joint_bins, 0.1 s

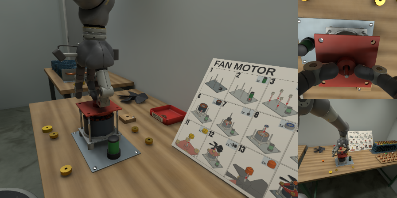R joints 51 26 4 94 -20 71 -148, 446 -408 928, 1 3 -100, 13 99 3, 24, tips 0 -26 159, 30 95 176, 0 21 160, -30 95 176. Torso joints 658. Camera 223 -852 1111, 66 67 -33, 73 -69 5

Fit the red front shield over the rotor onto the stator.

128 128 128 129 128 126 129 15 128 128 128 128 128 128 128 128 128 128 128 128 128
